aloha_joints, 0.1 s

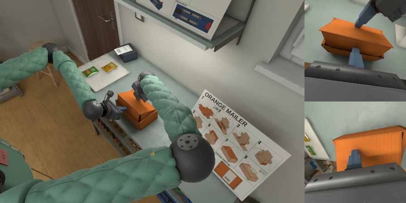R joints 104 32 -116 103 109 -49 61, 769 -7 111, 0 38 -93, 0 -93 -38, 0. L joints 75 31 -94 129 23 -97 97, 666 -12 102, 77 0 -64, 1 -100 0, 0. Torso joints 693. Base. Camera 334 -595 948, 43 47 -77, 74 -68 0
[1.317, 0.533, -1.638, 2.251, 0.401, -1.687, 1.689, 0.00, 1.810, 0.561, -2.023, 1.791, 1.895, -0.862, 1.059, 0.00, 0.693, 0.000, 0.000, 0.000]

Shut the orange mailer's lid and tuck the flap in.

[1.355, 0.573, -1.657, 2.320, 0.417, -1.704, 1.649, 0.00, 1.801, 0.559, -2.029, 1.794, 1.884, -0.855, 1.064, 0.00, 0.692, 0.000, 0.000, 0.000]
